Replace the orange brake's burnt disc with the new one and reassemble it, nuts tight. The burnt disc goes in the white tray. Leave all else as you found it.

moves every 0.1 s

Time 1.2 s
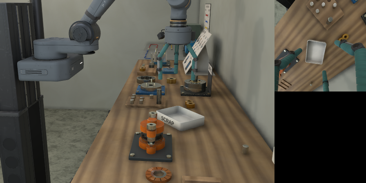C517 R539573542499600501511500599128e488472552

hold
B500496500
B500485500
B500470500
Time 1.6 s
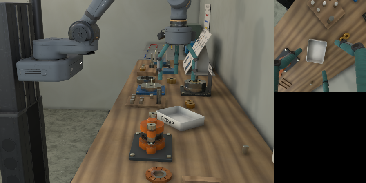C517 R538573539499600500510500599128e487472550

B500456500
B500447500
B500443500
B500444499
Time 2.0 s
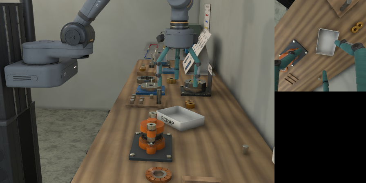C517 R536573514499600500511500599128e485472528

B499449499
B499458500
B501469500
B501484500
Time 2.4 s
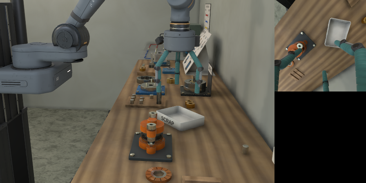C517 R534573496500600501511499599128e483472508

hold
hold
hold
hold
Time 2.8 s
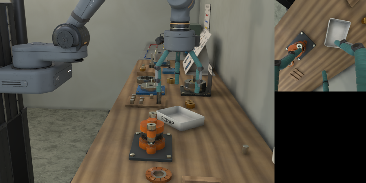C517 R534573498499600500511500599128e483472508

hold
hold
hold
hold
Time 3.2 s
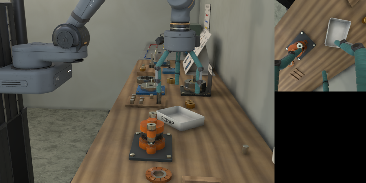C517 R534573497499600500511500599128e483472507

hold
R498500496500520500495
R495500493500540500487
R493499489500548500500
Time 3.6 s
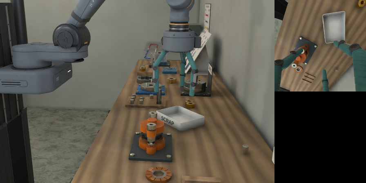C517 R533573495499600501548500588119e483472507

R491499486500549500482
R489500482500549500500
R487500480500549500483
R487499479499548500500
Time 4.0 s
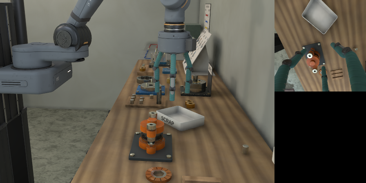C517 R527573487500600501595500530098e480471505

R486499478499547500480
R486500478500545500500
R486500478500544500484
R486501478500543500500
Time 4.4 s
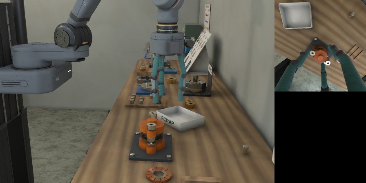C517 R521573477500600501592500462074e477470502

R486501478500543500480
R486501478499545500500
R486502478499547501485
R487503480500547500500
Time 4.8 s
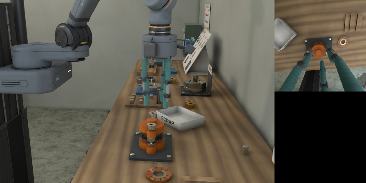C517 R515574467500600500546500411051e474470498

R488503480500548500486
R489504483500549500500
R491505486499549500496
R494506489499545500500
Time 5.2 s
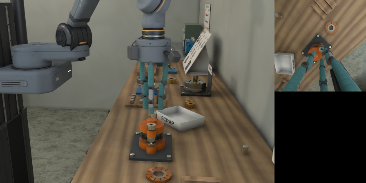C517 R511576460500600500473500404037e473472495

R496507493500538500500
R498505496500523500500
hold
hold
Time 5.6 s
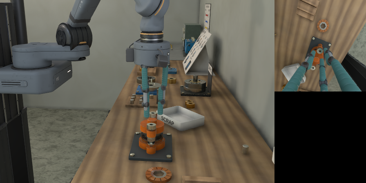C517 R510577459500600500447500415037e474473494

hold
hold
R500509501500511500500
R501518502500522500500
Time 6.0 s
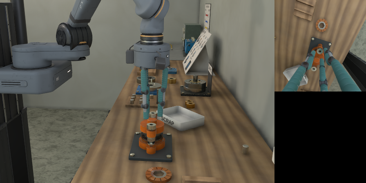C517 R510580459500600500438500422037e474474494

R501522502500521500500
R501521501500515500500
R500517500
R500513500500502500500
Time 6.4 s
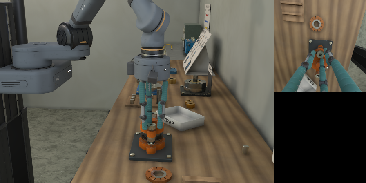C517 R510589460500600501424500435037e477478492

R500507500
hold
hold
R500500500500500500463
hold
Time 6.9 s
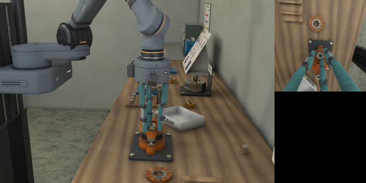C517 R510590460500600500424500435034e478479492

hold
hold
hold
hold
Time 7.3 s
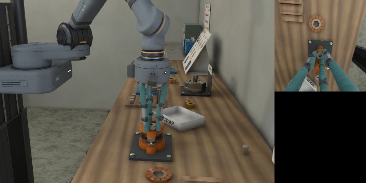C517 R510590459500600500424500435027e478479492

hold
hold
R500500501500496500500
R500500501500475500500
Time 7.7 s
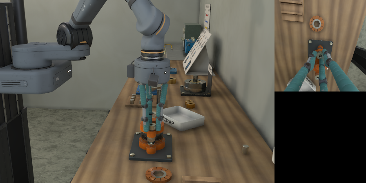C517 R510590459500600500428500430026e478479492

R500500501500453500500
R500500501500444500500
R500499501500443500500
R500499501500443500500
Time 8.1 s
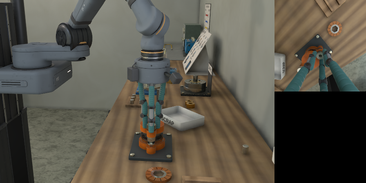C517 R510590459500600500504500400026e478477490

R500499501500443500500
R500499501500443500500
R500499501500443500500
R500499501500443500500
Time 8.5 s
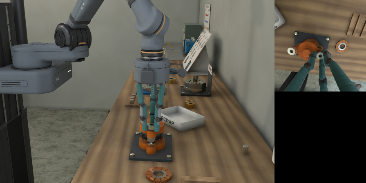C517 R510590459500600501579500439026e477476488

R500499501499443500500
R500499501499443500500
R500499501500444501500
R501499501500444501500
